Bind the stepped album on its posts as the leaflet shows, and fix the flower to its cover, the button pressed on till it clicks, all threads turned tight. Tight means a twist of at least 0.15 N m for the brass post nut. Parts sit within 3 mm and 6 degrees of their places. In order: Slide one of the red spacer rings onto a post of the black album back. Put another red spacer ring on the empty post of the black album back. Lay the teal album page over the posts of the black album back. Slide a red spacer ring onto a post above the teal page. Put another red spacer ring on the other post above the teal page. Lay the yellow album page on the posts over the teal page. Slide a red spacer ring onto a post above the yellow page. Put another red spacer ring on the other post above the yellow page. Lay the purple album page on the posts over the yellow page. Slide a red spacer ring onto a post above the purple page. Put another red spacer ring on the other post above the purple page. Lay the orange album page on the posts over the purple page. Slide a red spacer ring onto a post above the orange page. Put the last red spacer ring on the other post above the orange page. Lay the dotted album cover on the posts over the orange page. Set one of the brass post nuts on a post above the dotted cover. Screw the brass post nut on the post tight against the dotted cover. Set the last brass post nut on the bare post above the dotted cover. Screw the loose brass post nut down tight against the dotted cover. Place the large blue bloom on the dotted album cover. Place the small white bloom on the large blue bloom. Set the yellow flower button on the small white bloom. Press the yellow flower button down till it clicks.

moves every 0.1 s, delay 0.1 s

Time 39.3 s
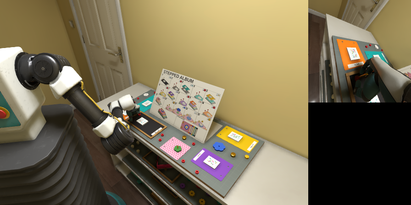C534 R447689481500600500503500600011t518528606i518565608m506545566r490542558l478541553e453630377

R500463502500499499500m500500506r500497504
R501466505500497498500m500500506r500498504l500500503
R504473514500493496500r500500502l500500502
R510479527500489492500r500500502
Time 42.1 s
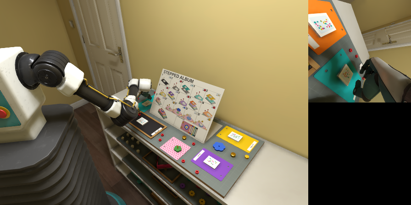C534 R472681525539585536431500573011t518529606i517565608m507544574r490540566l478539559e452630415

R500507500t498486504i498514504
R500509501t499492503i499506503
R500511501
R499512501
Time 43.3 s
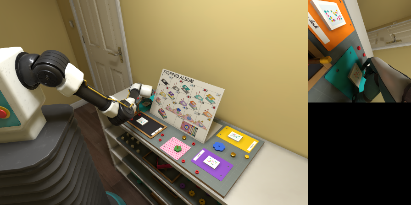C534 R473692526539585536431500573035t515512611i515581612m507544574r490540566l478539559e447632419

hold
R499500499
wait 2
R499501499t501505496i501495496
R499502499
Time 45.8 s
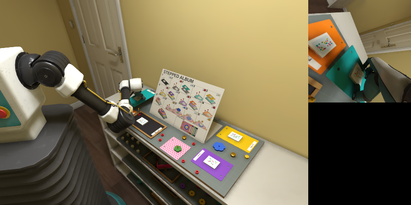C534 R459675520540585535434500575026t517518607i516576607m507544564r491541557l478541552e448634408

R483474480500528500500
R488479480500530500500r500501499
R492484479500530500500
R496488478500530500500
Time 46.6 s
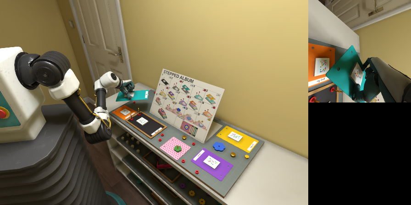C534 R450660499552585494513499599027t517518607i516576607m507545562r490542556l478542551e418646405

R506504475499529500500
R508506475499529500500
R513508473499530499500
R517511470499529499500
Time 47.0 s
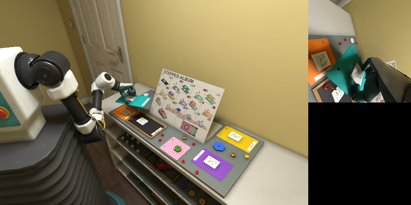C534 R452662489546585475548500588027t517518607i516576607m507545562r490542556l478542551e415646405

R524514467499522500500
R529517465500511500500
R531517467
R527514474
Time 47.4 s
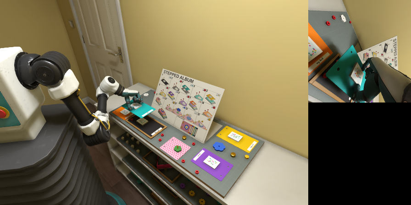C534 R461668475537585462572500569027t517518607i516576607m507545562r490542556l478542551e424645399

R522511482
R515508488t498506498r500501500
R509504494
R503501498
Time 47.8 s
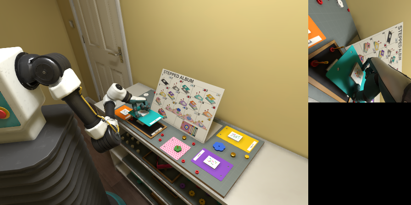C534 R471674466537585462572500569027t516518607i516576607m507545562r490543556l478542551e436641388

hold
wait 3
R499499501
hold
hold
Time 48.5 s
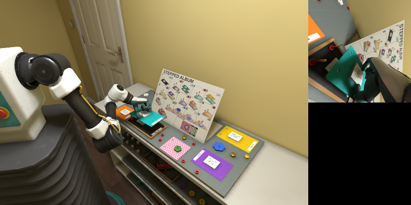C534 R472674465537585462572500569027t515519607i516576607m507545562r490543556l478542551e438640387

hold
R495500503
R491501507
R488501510500501500500
R488501511
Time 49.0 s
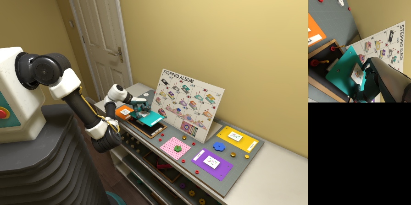C534 R470675467536585462573500569027t515519607i516576607m507545562r490543556l478542551e433642390

R490501509
R492500506
R495499503500501500500
Rt501506498i501492499
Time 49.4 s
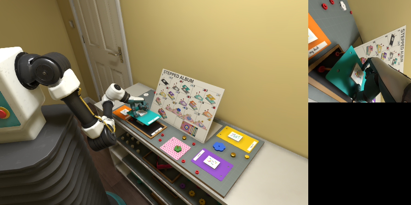C534 R466676470536585461573500568027t515519607i516576607m507545562r490543556l478542551e429644393

hold
hold
R499500500
R499502500
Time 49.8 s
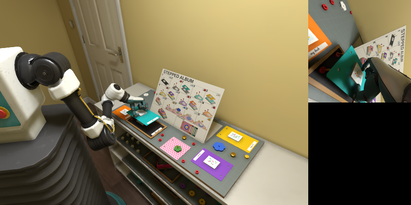C534 R466676470536585461574500568026t516519607i516576608m507545562r490543556l478542551e429644393

R499504500
R499504500
R499504500
R499504500
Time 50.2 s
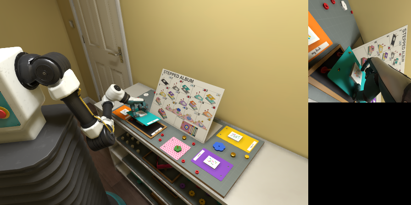C534 R466678470536585461574500568026t516519607i516576608m507545562r490543556l478542551e428644393

R499505500t501505499i501493498
R499505501t501504500i501496499
R499504500t501501501i500497501m500499512r500497510l501497508
R499502500t501501501i500497501
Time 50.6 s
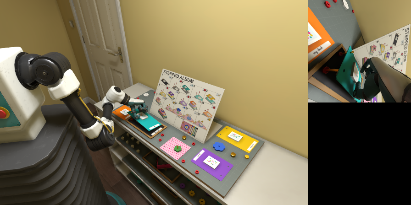C534 R466680471536585461574500568015t516526605i518567606m507545563r490543556l478542551e428644393

Rt501502501i500497501
Rt502503502i501496501
R500499500t502504501i501496500l500500501
Rt502504501i500495500
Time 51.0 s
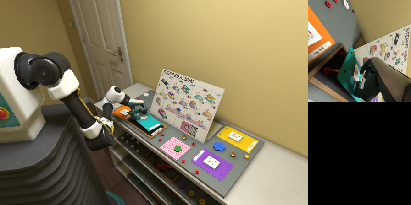C534 R466680471536585461574500568010t516528606i518563608m507544574r490540566l479539559e428644393

Ri500495500
Rt501503500i500495500
Rt501503500i500495500
Rt501498500i500495500
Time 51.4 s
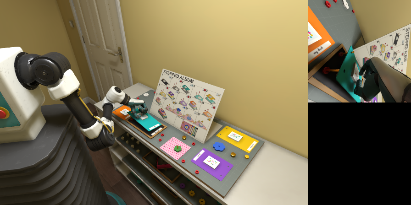C534 R466680471536585461574500568004t516531606i518558608m507544574r490540566l479539560e428644393

Ri500495500
Rt501501500i500499499
Rt501505499i500498498m500500499r500500499l500500499
Rt502508498i501497497m500500497r500500497l501500497
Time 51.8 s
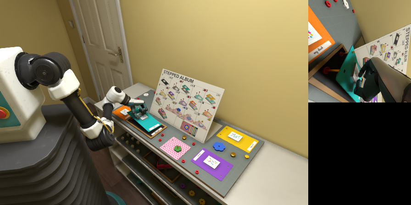C534 R466681471536585461574500568002t517531606i519553608m507544574r490540566l479539560e428644393

Rt501507498i501496498
Ri501496498m500500497r500500497l501500497
R498498500t499501502i499500502m499500503r500500503l500500502
R497499500t499502502i499501502r500500503
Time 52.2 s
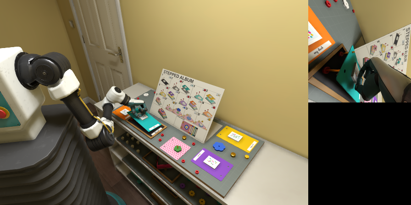C534 R466681471536585461574500568000t518538604i520550605m507544571r490540563l479539557e428644393

R496499500t500503501m500500503
Rt500505500m500500501l500500501
R497499500t501501499i501498499
R497499500t501503498i501495498m500500498r500500498l500500499
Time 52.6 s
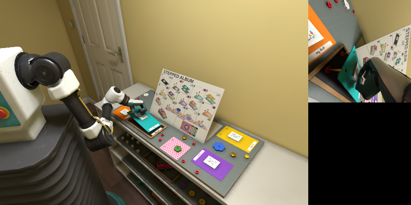C534 R465681470536585461574500568000t517540607i519552608m506544574r490540566l479539559e427645393

Rt501505496i501493496m500500497r500500497l500500497
R498498500m500500497r500500497l501500497
Rt501506497m500500497r500500497l501501497
Rm500500497r500500497l501501498
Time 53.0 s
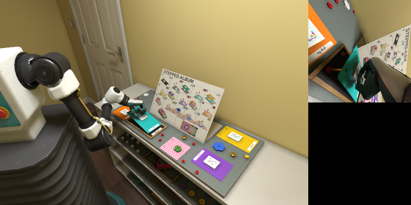C534 R465681470536585461574500568000t517540606i519550607m506544571r490540563l479539557e426645393

Rt501505498i501496498m500500497r500500497l500500498
R499498500t500501499i500499499l500500499
R499496500501500501500t499491503i498511503m500500502r500500502l501500501
R500494500503500503500t498478506i497525505m500499504r500499503l500500503
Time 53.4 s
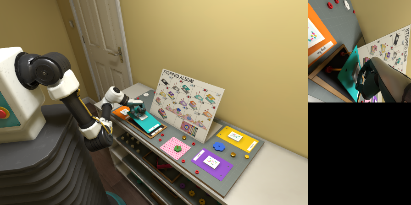C534 R465680470536585461574500568000t517539606i519551607m506544568r490540560l479540554e426645393

R500494499505500506500t497474505i496529504r499501505l500500503
R501495499506500508500t498481502m500500503l500500503
R500496500507500508500m500501503r500500502l500500502
R500497500507500508500t500497499r500500502
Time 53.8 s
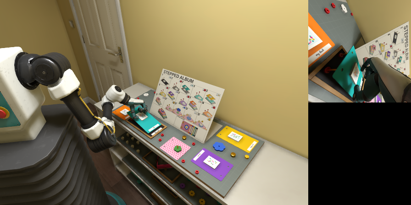C534 R465679470529590467574501568031t515515612i515579612m506543572r490540565l479540558e431643390

R501497500507499508500r500500501l500499501
R501497500507499508500
R501497500507500509500
R501497500507500509500
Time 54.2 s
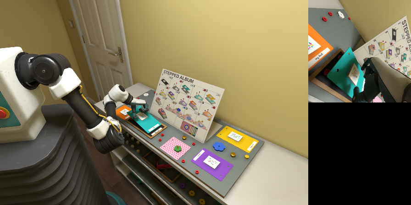C534 R465678471518596478573502569035t515512611i515582612m506544574r490540566l479539559e444637383

R501497500507500508500
R501497500507500508500
R501497500507500508500
R501498501507500509500
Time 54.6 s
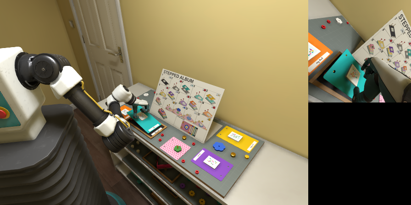C534 R465678471506599489572503569035t515512611i515582612m506544574r490540566l479539559e456627378

R500498501507500509500
R501498501507499508500
R501498501507499508500
R500498501506500507500
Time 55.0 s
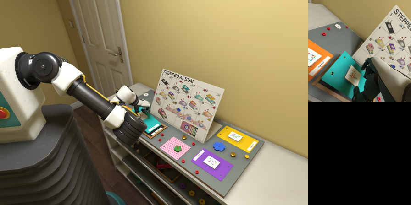C534 R466678471496600498572505569035t515512611i515582612m506544574r490540566l479539559e466616376

R499499501503500504500
hold
hold
hold
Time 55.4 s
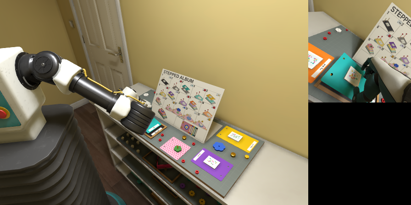C534 R466678471489599503571505570035t515512611i515582612m506544574r490540566l479539559e473607376

R500503501
R501507501
R501510501499500501500
R500510501
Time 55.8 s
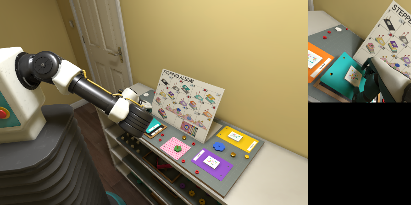C534 R466680471489599503571505570035t515512611i515582612m506544574r490540566l479539559e471610376

R498508502
R497506501500500500500
R498502501
hold
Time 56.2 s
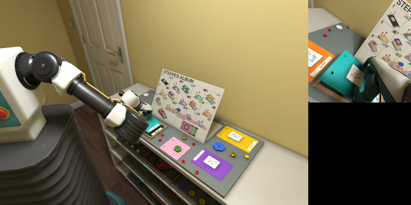C534 R466683472488599503571507570035t515512611i515582612m506544574r490540566l479539559e467615375

hold
hold
hold
R499491501
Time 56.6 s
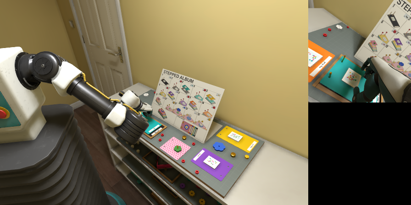C534 R466683472488599503571507570035t515512611i515582612m506544574r490540566l479539559e467615375

R499484501
R497482505
R495485510
R491490522500500499500
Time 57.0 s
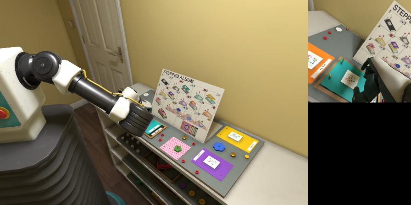C534 R466677473488599503571507570035t515512611i515582612m506544574r490540566l479539559e472610378

R487497533500500498500
R481503543499501497500
R479505549499501497500
R476506555499500496500
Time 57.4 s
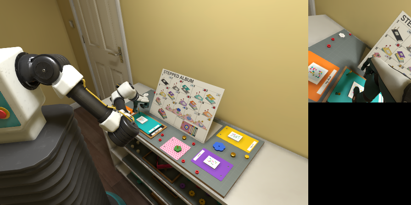C534 R461678487491600502572505569036t515512611i515582612m506544574r490540566l479539559e456629385

R476508559499500495500
R475508560500501495500
R476508557500501496500
R479506550500501496500
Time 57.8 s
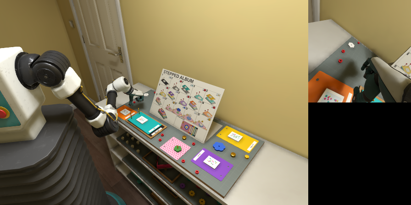C534 R452681512496600500572503569036t515512611i515582612m506544574r490540566l479539559e429642411

R483504541
R488502530501500498500
R493501520
R496500510501500499500
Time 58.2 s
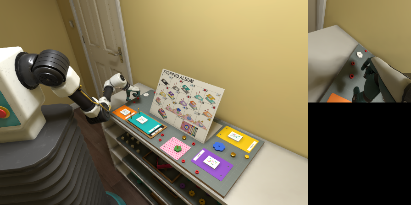C534 R446684529499600499572501569036t515512611i515582612m506544574r490540566l479539559e416638432

R498499503
R499498500
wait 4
R500498498
R500498497
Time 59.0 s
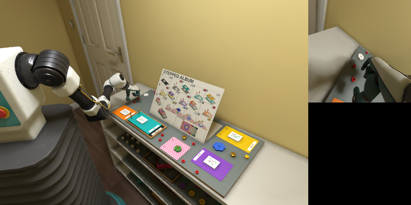C534 R446684530500600500572500569036t515512611i515582612m506544574r490540566l479539559e416638433

hold
hold
hold
R499500500t502507496i502492496
R499503500t502512496i502488496
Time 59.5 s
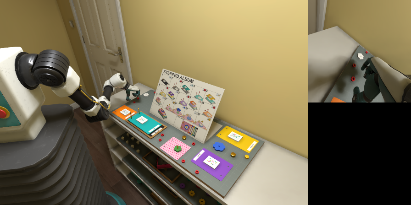C534 R446684529500600500572500569035t515512611i515581612m506544574r490540566l479539559e416638433

R500507500i502489497
R500509501
R500511501t500501499i500496499
R499512500i500497500
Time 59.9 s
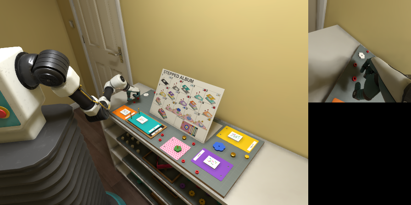C534 R447687530500600500572500569018t517523607i517569608m506544574r490540566l479539559e416638433

R499511499i500498500
R499508499t501503500
R499506499t500501500i500498499
R499505499t500506498i501493497m500500498r500500498l500501498
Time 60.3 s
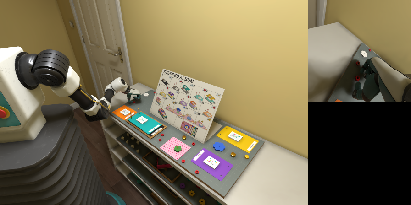C534 R447692530500600500572500569016t517524606i517567608m506544574r490540566l479539559e415638434

R499503499t500501499i500498499m500500499r500500499l501500500
R500502499t501506499i501496499m500500498r500500498l500500499
R500502499t500500502i499504502m500500501r500500501l500500501
R500501499l500500501
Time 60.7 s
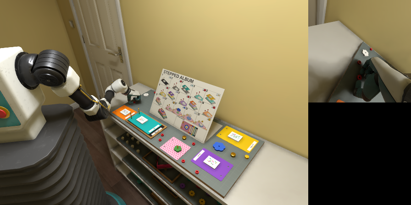C534 R447695530500600500572500569009t517529605i518562606m507544573r490540565l479539559e415638434

Rt500498501
R499499499
Ri499502501
Ri500502501
Ri500503501
Rt500505500i500496501
hold
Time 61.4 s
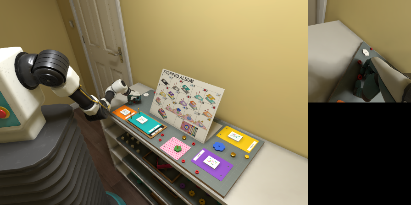C534 R447695530500600500572500569012t517528606i518566607m507544574r490540566l479539560e415638434

Ri500495500
Rt500502500i501495500
Ri501495500
Rt500497500i500499500
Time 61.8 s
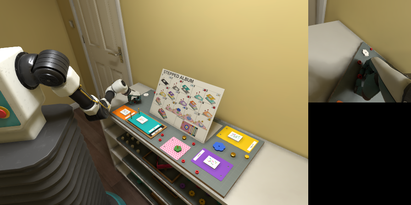C534 R447695530500600500572500569005t517532607i518562608m507544574r490540566l479539560e415638434

Rt500500498i500498498m500500499r500500499l500500499
Rt500502498i500498498m500500497r500500497l501500497
Ri501496499
Rm500500497r500500497l501501497
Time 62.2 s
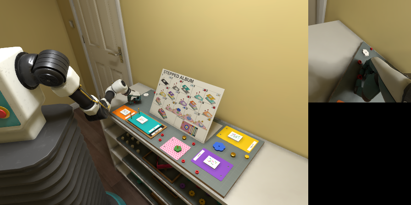C534 R447695530500600500572500569005t517532605i518560607m507544572r490540564l479539558e415638434

Rm500500497r500500497l500500498
Rt500502500m500500497l500500498
Ri500496499m500500497r500501497l500500498
R499498499m500500497
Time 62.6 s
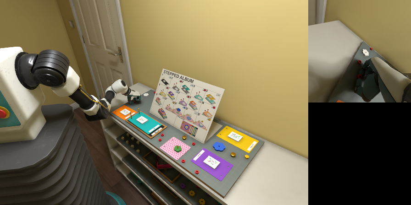C534 R447695530500600500573500569004t517533606i519560608m507544569r490540561l479539555e415638434

R499492499
R500483497t501503499r500501499l500501499
R503474490500496500500
R507470479500491500500
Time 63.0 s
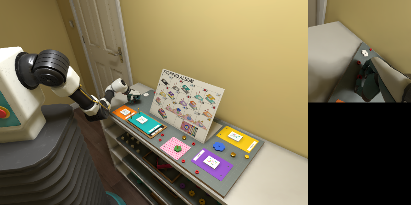C534 R447692530500600500572500569004t517533606i518559608m507544566r490541559l478540554e415638433

R513472464500485500500
R517477452500480500500
R519481445500478500500
R518483446500478500500
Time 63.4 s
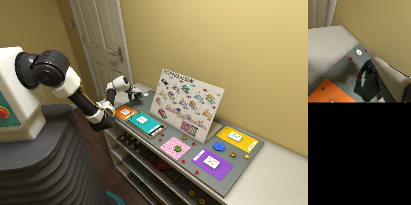C534 R451682517500600500558500582004t518533606i518559608m507544566r490542559l478541553e427642416

R515485452499480500500
R512488461499485500500
R509490472500491501500
R505492482500495501500
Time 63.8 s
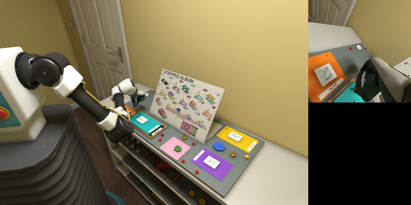C534 R457676496501600500533500594004t518533606i518559608m507544566r490542559l478541553e452633393

R502495491499497500500
hold
hold
hold
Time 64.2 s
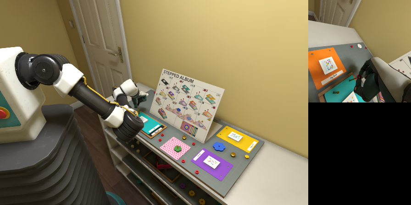C534 R459674491500600500528500596004t518533606i518559608m507544566r490542559l478541553e461625387

hold
hold
R499499501
hold
R499499501
